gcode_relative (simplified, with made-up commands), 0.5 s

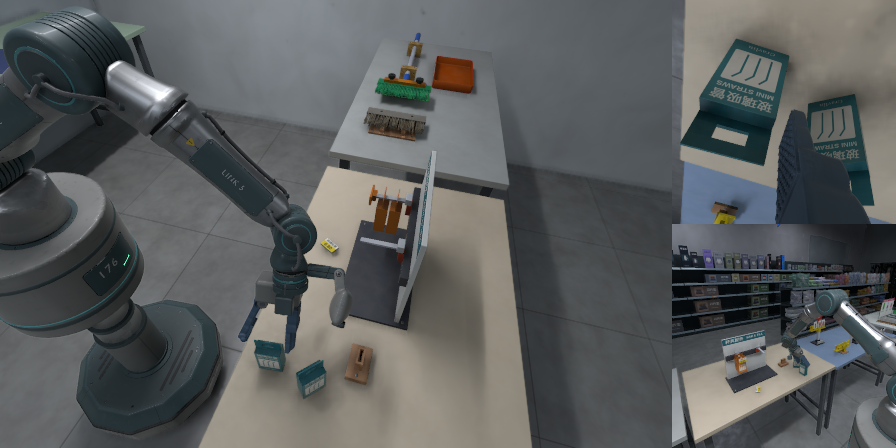R 661 -137 94, 1 -44 -90, 100 4 0, 75. Base. Camera 784 -407 761, -9 67 -73, 98 17 4

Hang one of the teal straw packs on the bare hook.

G91 G1 X-6.0 Y-6.0 Z-27.7
